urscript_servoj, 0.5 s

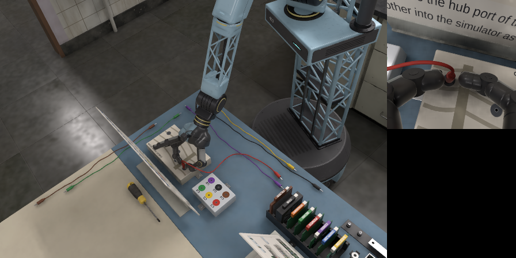R joints -34 51 -9 114 -6 -27 96, 742 332 63, 61 28 -75, 49 -87 7, 17, tips 0 -21 157, 30 125 157, 0 19 160, -30 126 156. Torso joints 581. Base. Camera 817 1086 1157, -12 -63 -77, -93 34 -13
servoj([-0.5872, 0.8927, -0.1502, 1.9952, -0.0965, -0.4695, 1.6749])
rq_move(226)
set_thumb([0.000, -0.021, 0.157])
set_index([0.030, 0.125, 0.157])
set_middle([0.000, 0.019, 0.160])
set_ring([-0.030, 0.126, 0.156])
set_torso([0.581])
set_base([0.000, 0.000, 0.0000])

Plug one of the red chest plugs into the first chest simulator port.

servoj([-0.5979, 0.8895, -0.1566, 1.9837, -0.0878, -0.4331, 1.6694])
set_ring([-0.030, 0.125, 0.156])
set_base([0.000, 0.000, 0.0002])
